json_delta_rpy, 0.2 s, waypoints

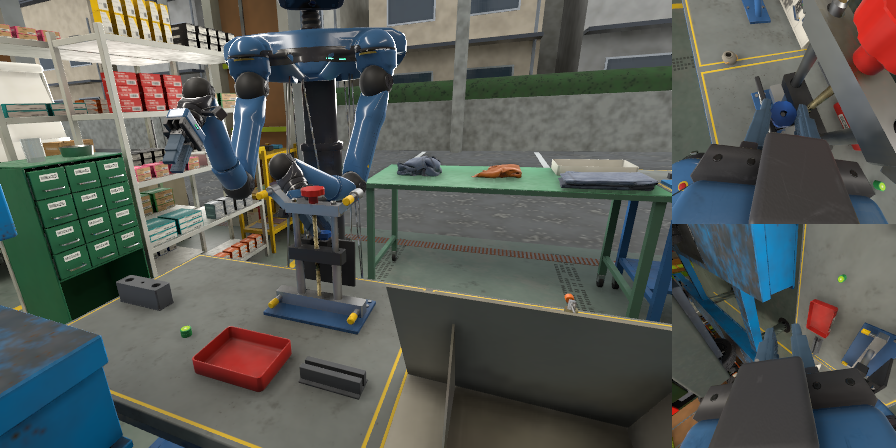R 621 -263 1122, 73 -6 -68, -68 6 -73, 22. L 569 57 936, 59 51 -62, 68 -73 5, 35. Base. Camera 1414 147 1231, -95 -6 -31, -5 100 -4

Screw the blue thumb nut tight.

{"right": {"position": {"x": -0.1, "y": -0.3, "z": 0.0}}, "left": {"position": {"x": -0.4, "y": 0.1, "z": -0.4}, "rotation": {"roll": 0.2, "pitch": 0.1, "yaw": -2.0}, "grip": 0.27}, "base": {"forward": -0.1, "left": 0.0, "turn_left": 0.0}}
